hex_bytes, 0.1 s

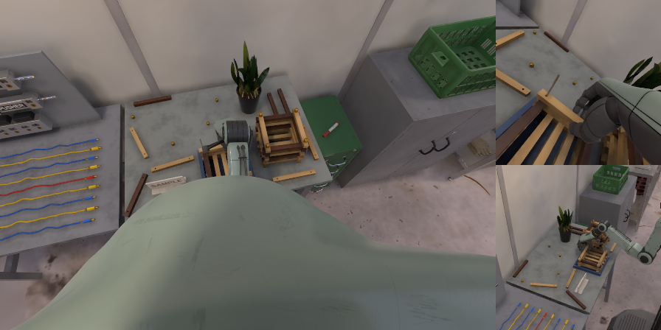R -91 786 476, -1 100 -4, -30 4 95, 18, tips 21 40 148, 29 78 148, 4 76 147, -14 49 80. Base. Camera 878, 0 90 44, 100 0 0

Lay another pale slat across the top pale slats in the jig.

800800800800800800CAC7F37CA80180D81C80E80D81A819800800800800800800
